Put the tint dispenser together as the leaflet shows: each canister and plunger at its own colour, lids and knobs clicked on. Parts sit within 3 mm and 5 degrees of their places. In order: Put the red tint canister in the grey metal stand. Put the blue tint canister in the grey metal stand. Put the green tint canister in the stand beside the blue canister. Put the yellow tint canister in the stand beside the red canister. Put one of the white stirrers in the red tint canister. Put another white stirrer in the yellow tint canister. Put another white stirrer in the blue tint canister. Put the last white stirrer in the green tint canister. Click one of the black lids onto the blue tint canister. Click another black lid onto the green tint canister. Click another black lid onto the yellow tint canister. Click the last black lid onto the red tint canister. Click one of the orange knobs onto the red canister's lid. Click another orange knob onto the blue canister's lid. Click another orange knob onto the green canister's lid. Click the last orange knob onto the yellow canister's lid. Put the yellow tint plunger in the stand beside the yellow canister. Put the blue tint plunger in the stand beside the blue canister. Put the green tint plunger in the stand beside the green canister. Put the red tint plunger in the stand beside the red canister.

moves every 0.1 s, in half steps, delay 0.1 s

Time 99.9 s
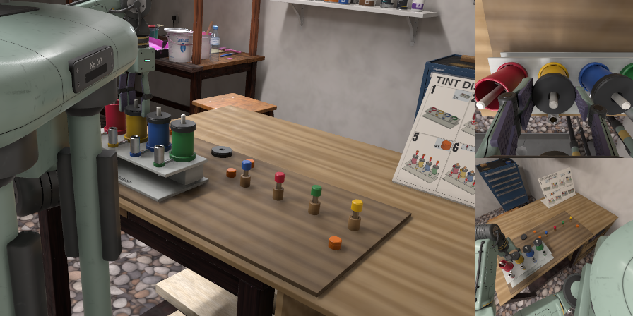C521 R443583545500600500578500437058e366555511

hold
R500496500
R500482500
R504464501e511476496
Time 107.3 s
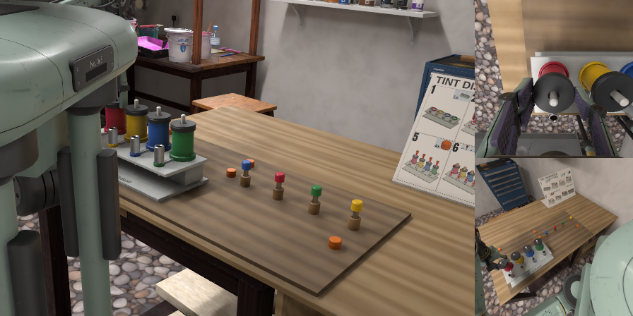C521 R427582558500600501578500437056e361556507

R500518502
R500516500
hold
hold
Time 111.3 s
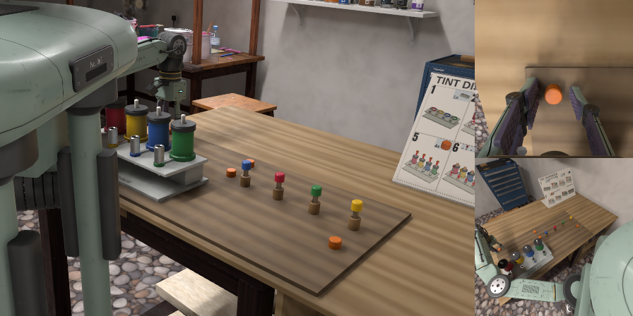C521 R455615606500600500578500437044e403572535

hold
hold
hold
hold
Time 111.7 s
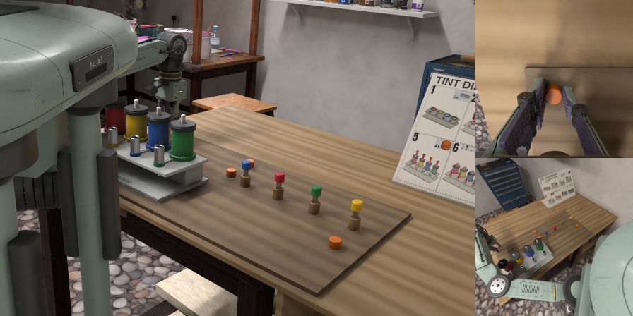C521 R455616606500600500578500437022e403572535

hold
hold
R500496500
R497482496
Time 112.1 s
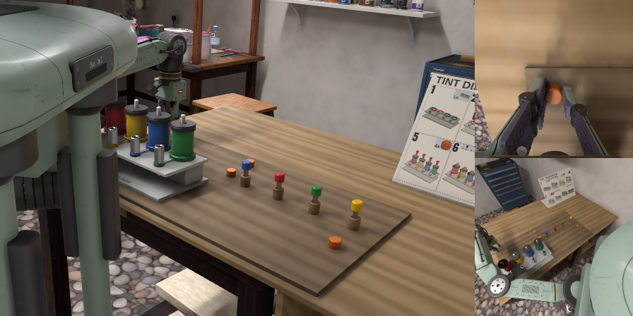C521 R455615606500600500578500437022e403572535

R494466489e493478493
R485444472e472466483
R473430454e455462478
R464424442e443462470
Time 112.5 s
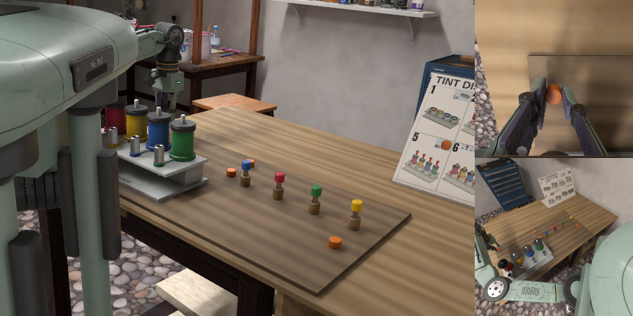C521 R452604600500600501578501437022e397565532

R461426434e443464468
R460428430e444464464
R460428430e448464463
R460430430e452466460
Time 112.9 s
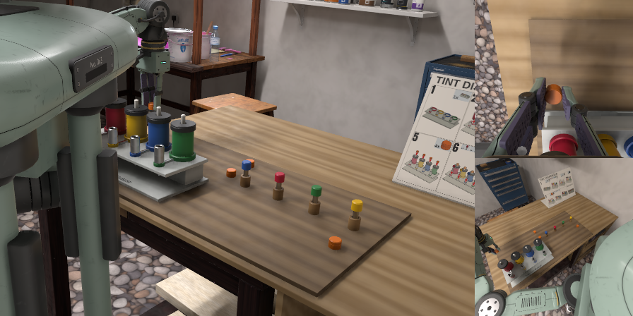C521 R443588586500600501578501437022e384557524

R458430431e453468458
R458432431e455470458
R458434429e459470457
R458436429e461472455
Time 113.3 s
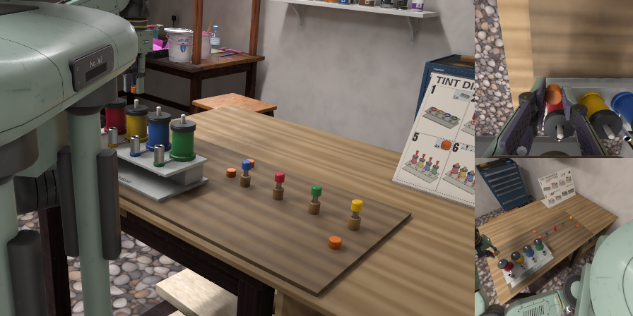C521 R434574571500600501578501437022e374550514

R460440430e464472452
R469458445e472476459
R476476462e480482469
R488490482
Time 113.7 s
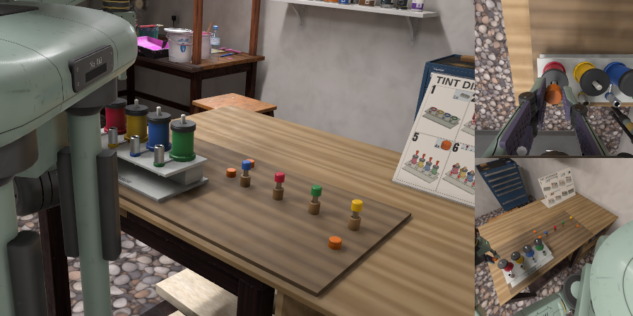C521 R428564559500600500578500437022e368545506

hold
R500500500
hold
R500502500
R500516500
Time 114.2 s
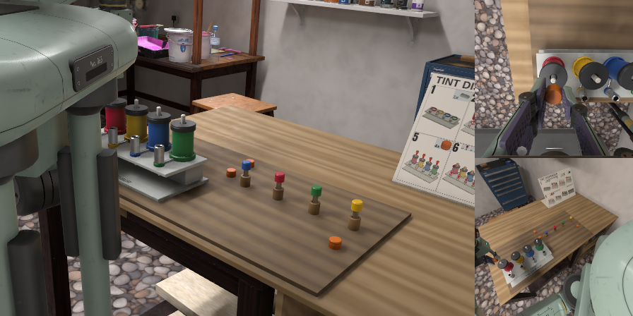C521 R427564558500600500578500437022e368545505

R498532500
R498540500
R500538500
R500530500e489512496
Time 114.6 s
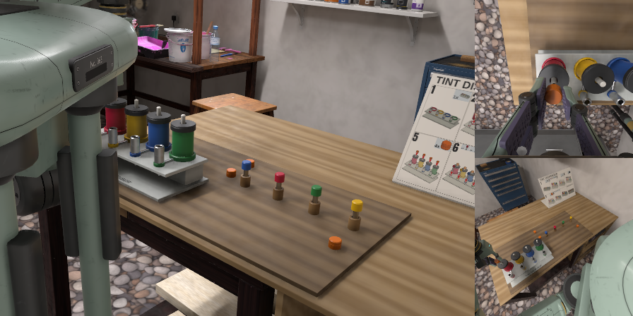C521 R427571558500600500578500437022e365549506

R500522500
R500520498
R500518500
R500518500
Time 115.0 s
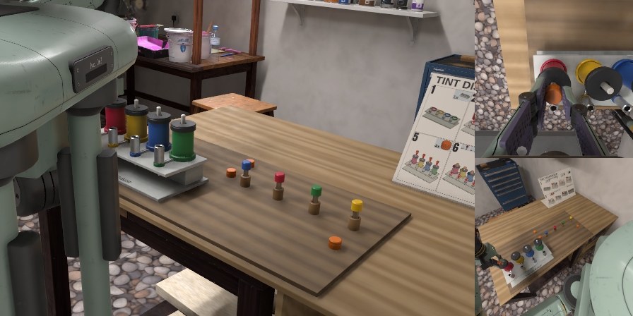C521 R427576558500600500578500437022e363551505

R500516500
hold
R500516502
hold
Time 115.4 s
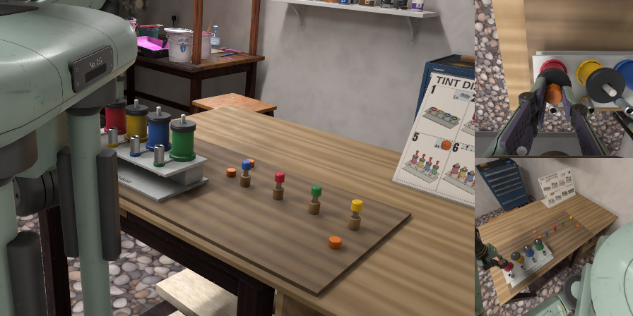C521 R427577558500600500578500437022e363551505

hold
R498508502
R498502502500500500514
hold
R500500500500500500500
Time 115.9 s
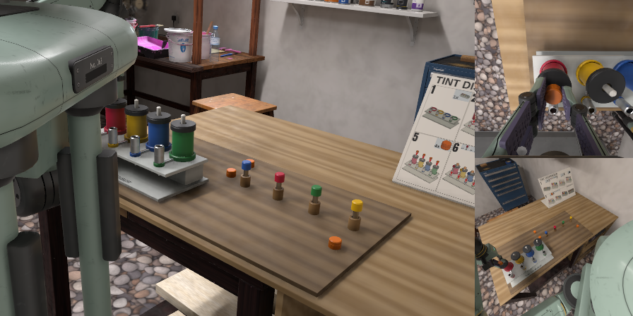C521 R427577558500600500578500437025e363552505

hold
R500496500
R500482500
R502464500e512478498
